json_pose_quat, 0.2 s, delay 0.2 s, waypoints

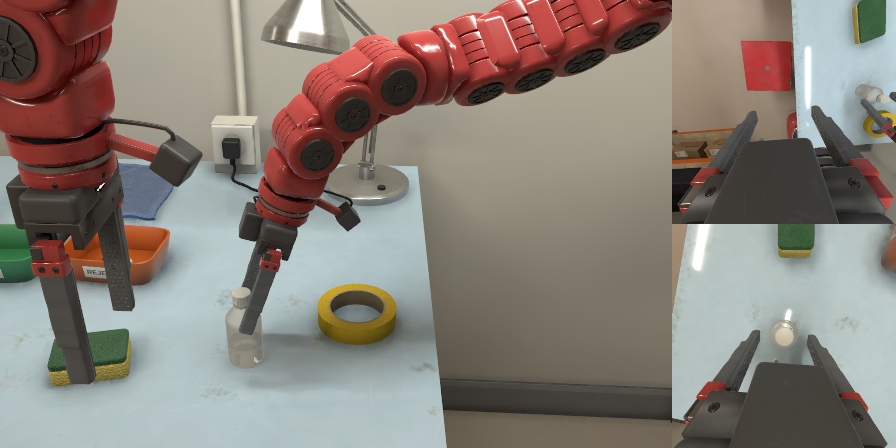R 625 -70 86, 33 6 -94, 17 -99 0, 70. L 683 203 255, 0 0 -100, 0 -100 0, 80. Camera 470 621 589, 6 -87 -48, -100 -6 0
{"right": {"position": [0.625, -0.070, 0.086], "rotation": [0.017, -0.982, -0.083, -0.170], "gripper": 0.070}, "left": {"position": [0.683, 0.203, 0.255], "rotation": [0.001, -1.000, -0.001, 0.000], "gripper": 0.080}}

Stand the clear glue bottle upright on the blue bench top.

{"right": {"position": [0.637, -0.067, 0.048], "rotation": [0.014, -0.982, -0.085, -0.170], "gripper": 0.040}}
